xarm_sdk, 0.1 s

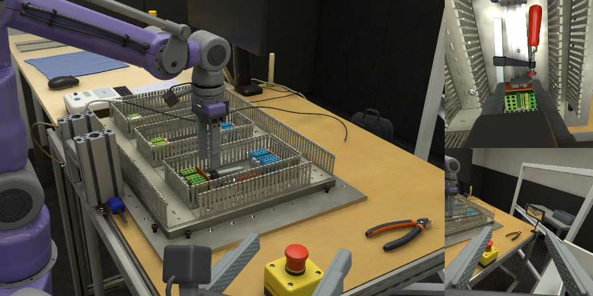R 486 -63 297, 23 97 -7, 96 -22 17, 80. L 239 456 95, 0 0 -100, 70 -71 0, 40. Camera 520 -428 593, -24 86 -45, 96 27 0
right.set_servo_cartesian([486.4, -62.9, 297.4, 112.1, -79.4, 144.7])
right.set_gripper_position(850)
left.set_servo_cartesian([238.9, 456.1, 95.3, -179.8, 0.1, 44.8])
left.set_gripper_position(429)

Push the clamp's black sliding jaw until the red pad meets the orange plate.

right.set_servo_cartesian([486.5, -62.7, 297.4, 112.2, -79.4, 144.6])
left.set_servo_cartesian([253.0, 475.7, 94.3, -179.8, 0.1, 44.8])
left.set_gripper_position(4)
